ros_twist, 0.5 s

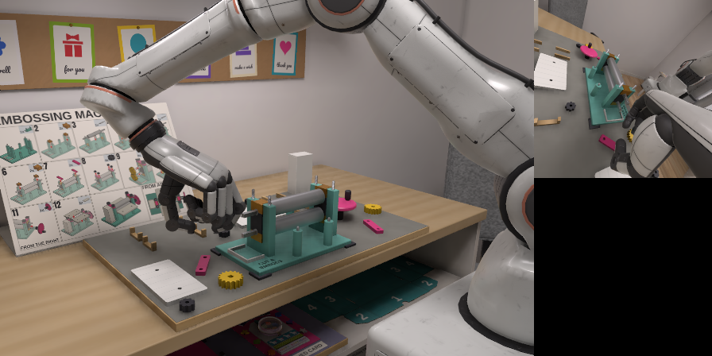R 544 207 79, -2 -3 -100, -65 -76 3, 13, tips 25 42 154, 25 91 156, 9 61 105, -14 57 93, -31 56 84. Base. Camera -160 634 415, 75 -61 -27, -63 -78 2

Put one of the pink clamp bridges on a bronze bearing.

twist: {linear: {x: 0.001, y: 0.002, z: -0.110}, angular: {x: 0.00, y: 0.00, z: 0.00}}
gripper: {position: 0.013}
thumb: {thumb_x: 0.000, thumb_y: 0.000, thumb_z: 0.000}
index: {index_x: 0.000, index_y: 0.000, index_z: 0.000}
middle: {middle_x: 0.000, middle_y: 0.000, middle_z: 0.000}
ring: {ring_x: 0.000, ring_y: 0.000, ring_z: 0.000}
little: {little_x: 0.000, little_y: 0.000, little_z: 0.000}
cmd_vel: {linear: {x: 0.000, y: 0.000}, angular: {z: 0.000}}
